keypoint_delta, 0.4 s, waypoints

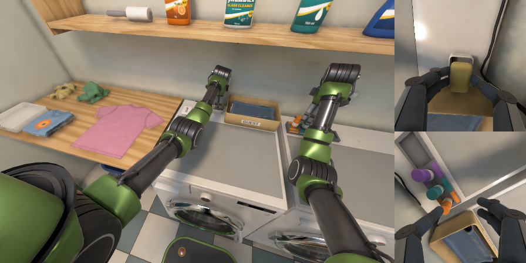R 518 444 514, 0 100 0, -66 0 -75, 62, tips 0 -40 145, 12 39 146, -12 39 146. L 131 528 724, 1 100 3, 23 -3 97, 32, tips 0 25 145, 12 -24 146, -12 -24 147. Base. Camera 583, 0 73 69, 100 0 0

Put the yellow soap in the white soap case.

R500500500502500503496500497t500500500i500500500m500500500 L500503500496501486503500514t500487496i500512497m500512497 B500500500
